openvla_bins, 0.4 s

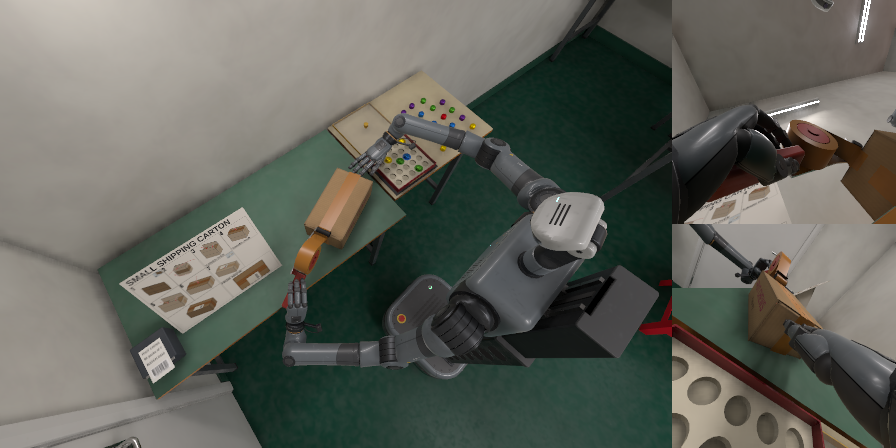R 152 -233 1335, -21 55 81, -77 42 -48, 28, tips 58 103 74, 33 142 98, 6 152 102, -22 144 97. L -125 204 1078, -7 -95 30, -15 30 94, 16, tips 21 -29 124, 25 -64 124, 6 -59 122, -13 -52 116. Base. Camera 1968, -2 -40 -92

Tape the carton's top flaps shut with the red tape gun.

128 128 128 128 128 128 78 128 128 128 129 129 127 128 128 128 128 128 128 127 129 128 128 128 128 2 128 128 128 128 128 128 128 128 128 128 128 128 128 128 128
